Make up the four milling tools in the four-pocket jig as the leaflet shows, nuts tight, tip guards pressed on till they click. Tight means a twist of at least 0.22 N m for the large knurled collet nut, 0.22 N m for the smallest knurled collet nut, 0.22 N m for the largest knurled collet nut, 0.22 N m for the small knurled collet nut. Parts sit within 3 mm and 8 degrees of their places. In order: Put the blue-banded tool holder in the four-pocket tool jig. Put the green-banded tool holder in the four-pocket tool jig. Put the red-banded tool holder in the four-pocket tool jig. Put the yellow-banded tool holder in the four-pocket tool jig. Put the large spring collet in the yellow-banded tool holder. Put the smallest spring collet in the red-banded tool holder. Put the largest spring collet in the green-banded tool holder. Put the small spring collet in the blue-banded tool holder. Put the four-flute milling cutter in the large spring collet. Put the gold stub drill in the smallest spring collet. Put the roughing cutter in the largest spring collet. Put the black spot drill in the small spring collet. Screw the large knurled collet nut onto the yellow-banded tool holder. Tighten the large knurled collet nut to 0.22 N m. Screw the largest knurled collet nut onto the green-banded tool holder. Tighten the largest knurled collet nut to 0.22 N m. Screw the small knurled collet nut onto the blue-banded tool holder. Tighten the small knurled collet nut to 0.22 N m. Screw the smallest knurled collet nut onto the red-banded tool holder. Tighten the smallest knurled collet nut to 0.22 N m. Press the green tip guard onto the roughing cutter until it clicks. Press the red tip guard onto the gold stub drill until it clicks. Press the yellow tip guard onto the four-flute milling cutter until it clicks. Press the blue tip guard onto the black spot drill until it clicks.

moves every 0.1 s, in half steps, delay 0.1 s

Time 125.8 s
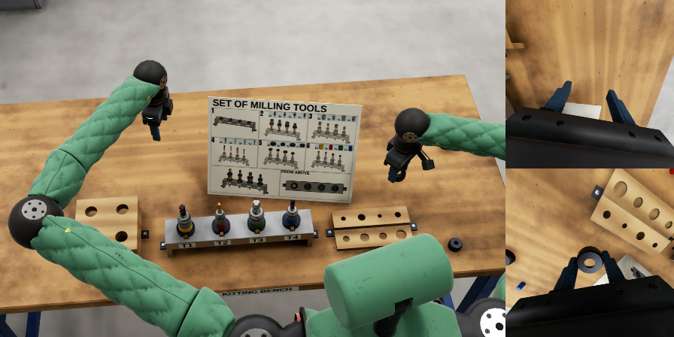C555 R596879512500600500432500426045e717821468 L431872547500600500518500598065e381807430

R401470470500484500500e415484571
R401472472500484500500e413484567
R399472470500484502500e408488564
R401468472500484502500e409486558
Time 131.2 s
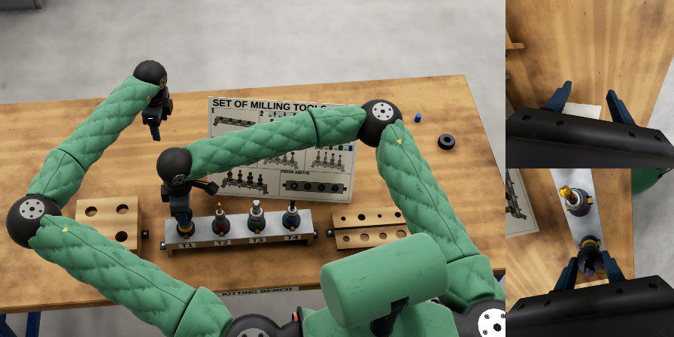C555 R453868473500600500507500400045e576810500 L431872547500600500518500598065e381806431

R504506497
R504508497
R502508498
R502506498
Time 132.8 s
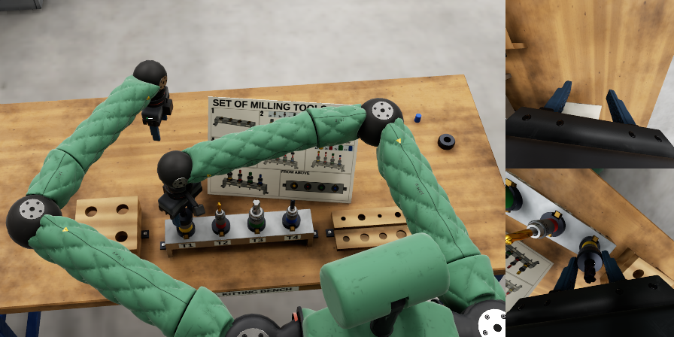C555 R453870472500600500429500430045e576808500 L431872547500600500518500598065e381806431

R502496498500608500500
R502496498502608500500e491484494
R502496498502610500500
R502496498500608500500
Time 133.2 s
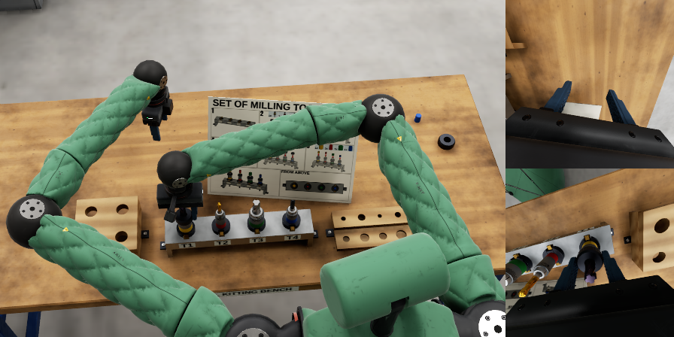C555 R453870472500600500400500506045e576804499 L431872547500600500518500598065e381806431

R502496498500606500500
R502496498500606500500e488482492
R502496498500606500500
R502496498502610500500
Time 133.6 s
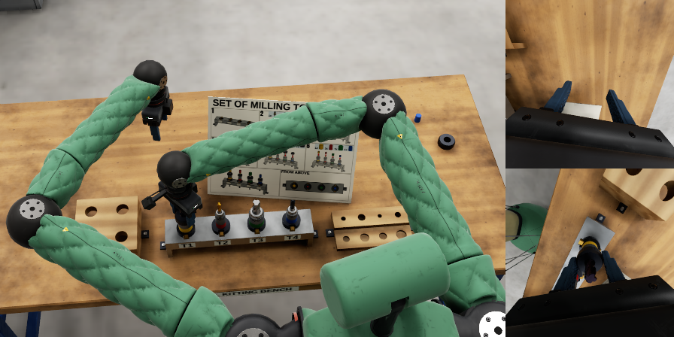C555 R453870472500600500435500576045e576798498 L431872547500600500518500598065e381806431

R502496498502610500500
R502496498500608500500e486478488
R502496498500608502500
R502496498500608500500
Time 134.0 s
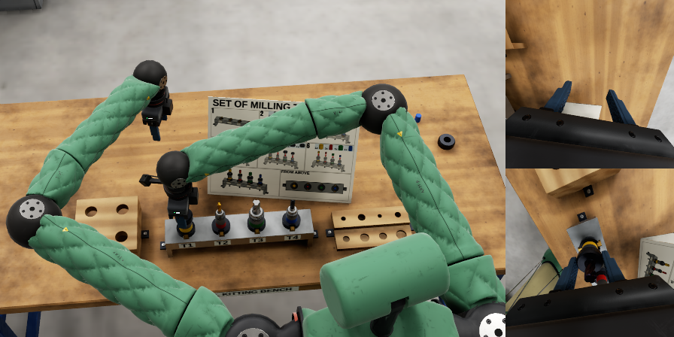C555 R452871472500600500514500599044e575791496 L431872547500600500518500598065e381806431

R502496498500608500500
R502496498502608500500
R502496498500606500500e485470483
R502498498500606500500
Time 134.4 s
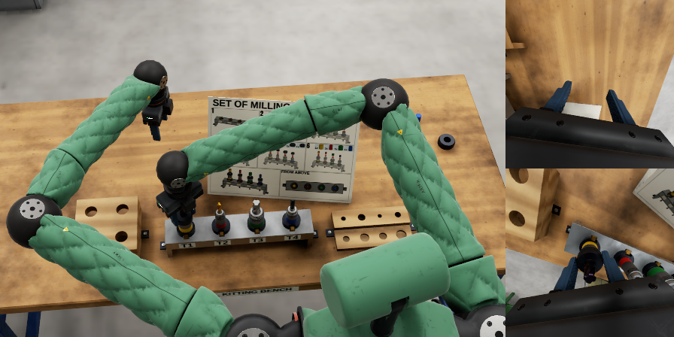C555 R453871473500600500582500557044e573783493 L431872547500600500518500598065e381806431

R502498498502610500500
R502498498502610500500
R502498498502608500500
R502498498502606500500
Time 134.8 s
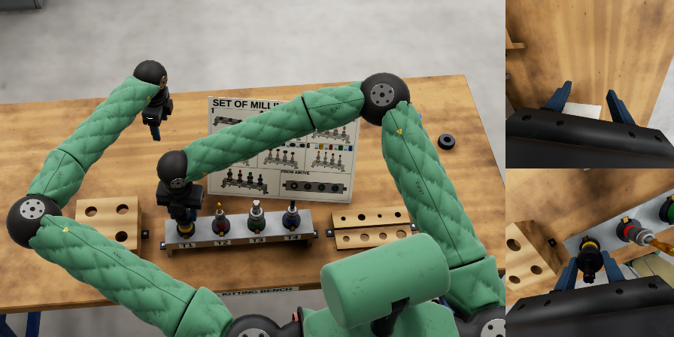C555 R453871473500600500598500478044e571773487 L431872547500600500518500598065e381806431

R502498498500608500500
R502498498500600502510
R502498498502564500500
R500498498502522500500
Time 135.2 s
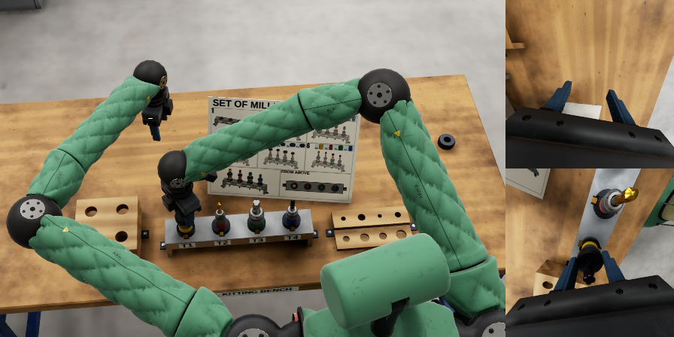C555 R453871473500600500555500417044e569763481 L431872547500600500518500598065e381807431

hold
R504496499500492500500
R506496497500454500500
R504496497500412500500
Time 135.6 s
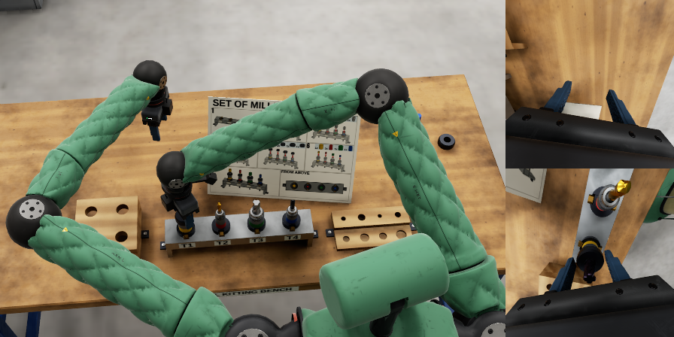C555 R453871473500600500559500419054e568762479 L431872547500600500518500598065e381806431

R502496498500396500500
R502498500500392500500
R502498498500390500500
R502496498500394500500
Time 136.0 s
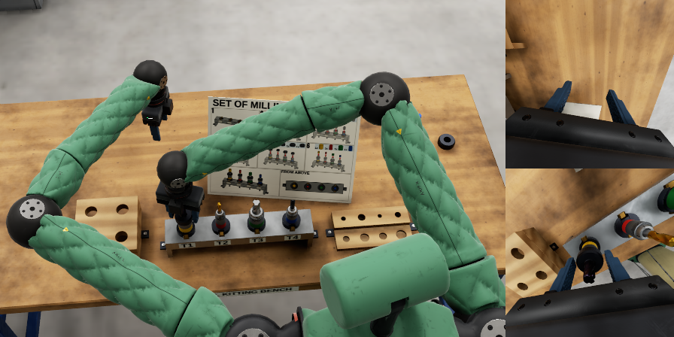C555 R453871473500600500599500485054e571772487 L431872547500600500518500598065e381806431

R502498498500394500500
R502498498500392500500
R502496498500392500500
R504498497500392500500
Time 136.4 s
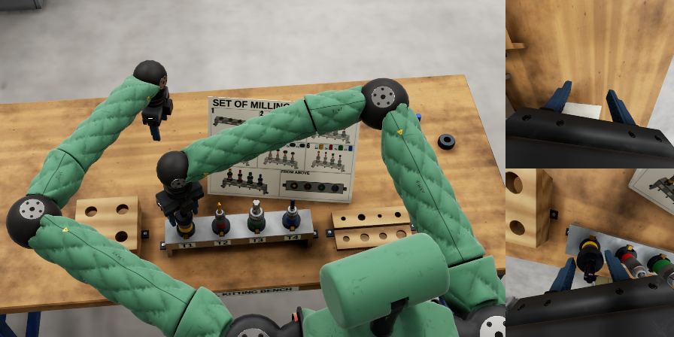C555 R453871473501600500578499563054e573782492 L431872547500600500518500598065e381806431

R504498497500392502500e499546514
R502498498500394500500
R502496498500392500500
R502498498500392500500
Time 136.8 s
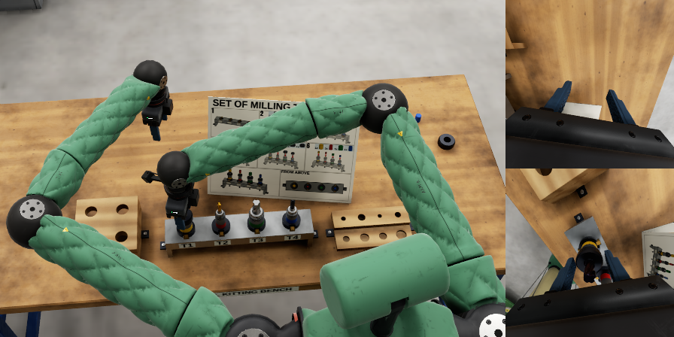C555 R453871472500600500507500600054e575790495 L431872547500600500518500598065e381807431

R502498500500390500500
R502496498500392500500
R504496497500390500500
R501496496500392500500
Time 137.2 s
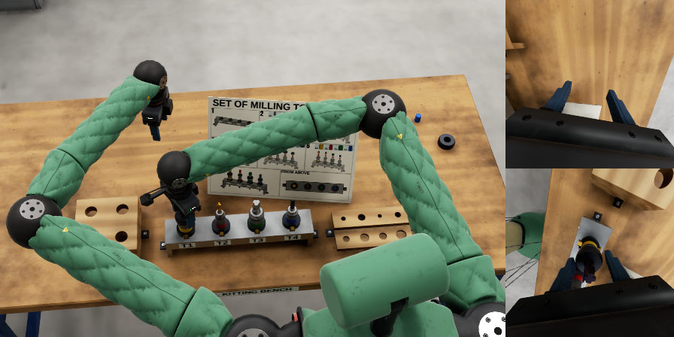C555 R453871473500600500430500571054e575798498 L431872547500600500518500598065e381807431

R502498498500394500500e491532504
R502498498500392500500
R502496498500394500500
R502498498500390500500
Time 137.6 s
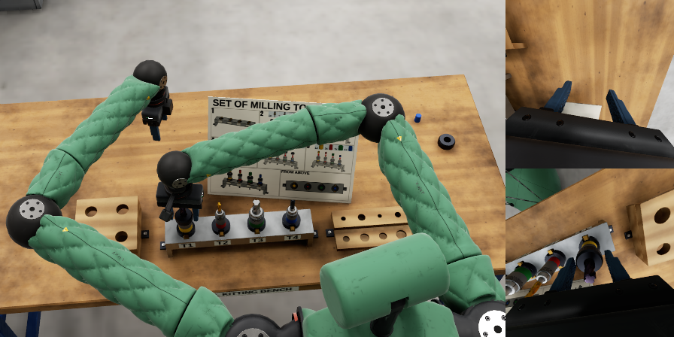C555 R453871473500600500400500497054e576803499 L431872547500600500518500598065e381806431

R502498498500390500500
R504496497500392500500
R504496497500392500500
R502498498500394500500
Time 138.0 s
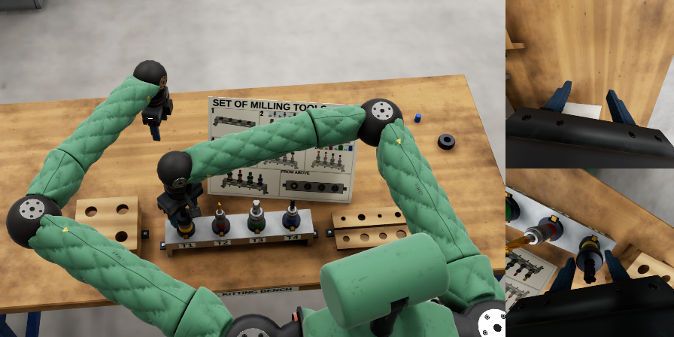C555 R453871472500600500435500424054e576809500 L431872547500600500518500598065e381806431

R502498498500390500500
R502498498502400500500
R502496498502436500500
R502496498500480500500
